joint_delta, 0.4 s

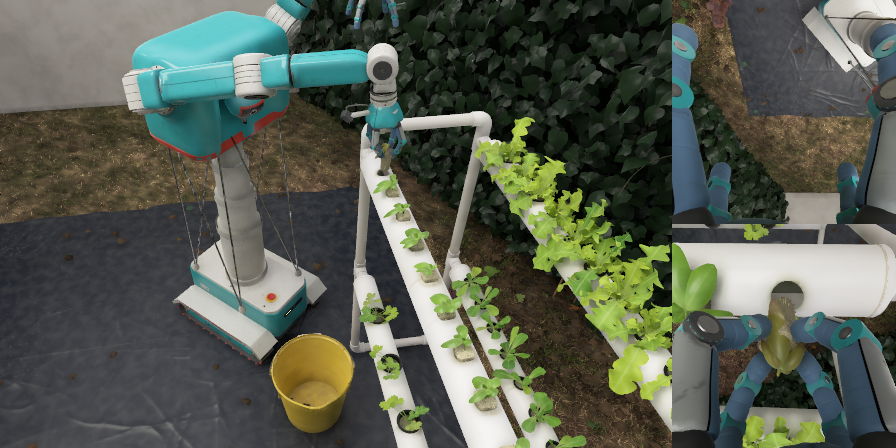R joints 113 11 -100 20 -57 91 121, 611 -45 1091, 10 4 -99, -1 100 4, 27, tips 0 -20 122, 15 0 122, 0 20 122, -21 0 122. L joints 152 61 -118 86 -37 99 -48, 392 224 1284, 1 0 -100, 0 -100 0, 126, tips 0 73 123, 73 0 123, 0 -73 123, -73 0 123. Torso joints 424. Camera 1080 -944 1750, -42 62 -67, 82 57 1

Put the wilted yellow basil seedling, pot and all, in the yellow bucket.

R531602503676504479570485t500502499i492500497m500496499r505500498
